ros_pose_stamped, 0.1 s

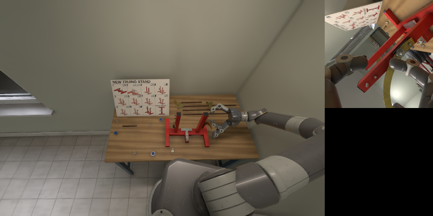R 519 -39 190, -4 95 -31, -70 -25 -67, 36, tips 0 -31 158, 30 125 157, 0 28 160, -30 124 157. Base. Camera 9 172 981, 54 12 -83, 22 -98 0
pose: {position: {x: 0.5195, y: -0.0393, z: 0.1905}, orientation: {x: -0.752, y: 0.297, z: 0.239, w: 0.537}}
gripper: {position: 0.0356}
thumb: {thumb_x: 0.0000, thumb_y: -0.0305, thumb_z: 0.1580}
index: {index_x: 0.0303, index_y: 0.1248, index_z: 0.1567}
middle: {middle_x: 0.0000, middle_y: 0.0284, middle_z: 0.1604}
ring: {ring_x: -0.0303, ring_y: 0.1245, ring_z: 0.1571}
base: {forward: 0.0000, left: 0.0000, turn_left: 0.000}

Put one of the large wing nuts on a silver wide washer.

pose: {position: {x: 0.5336, y: -0.0156, z: 0.2128}, orientation: {x: -0.818, y: 0.178, z: 0.116, w: 0.535}}
gripper: {position: 0.0358}
thumb: {thumb_x: 0.0000, thumb_y: -0.0309, thumb_z: 0.1581}
index: {index_x: 0.0303, index_y: 0.1241, index_z: 0.1575}
middle: {middle_x: 0.0000, middle_y: 0.0277, middle_z: 0.1603}
ring: {ring_x: -0.0303, ring_y: 0.1245, ring_z: 0.1570}
